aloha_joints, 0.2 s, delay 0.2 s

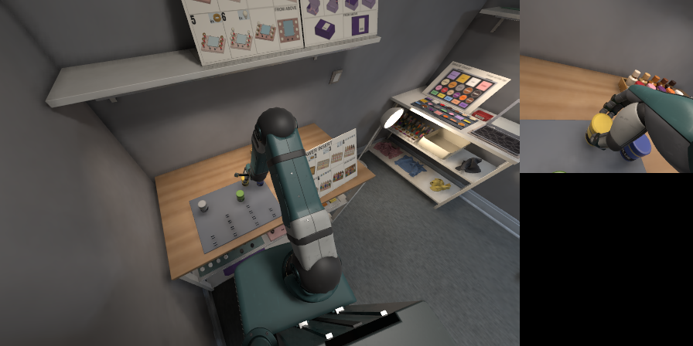R joints -4 47 117 -25 30, 603 70 77, 11 31 -94, 94 -34 0, 37, tips 15 19 125, 24 71 126, 6 71 126. Torso joints 713. Base. Head -16 51. Camera 14 152 859, 60 -17 -78, -27 -96 0
[-0.073, 0.825, 2.037, -0.439, 0.532, 0.38, 0.015, 0.019, 0.125, 0.024, 0.071, 0.126, 0.006, 0.071, 0.126, 0.713, 0.000, 0.000, 0.000, -0.278, 0.897]

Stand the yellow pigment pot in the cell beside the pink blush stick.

[0.024, 0.751, 1.963, -0.291, 0.534, 0.22, 0.016, 0.033, 0.122, 0.023, 0.064, 0.124, 0.006, 0.063, 0.124, 0.713, 0.000, 0.000, 0.000, -0.277, 0.897]
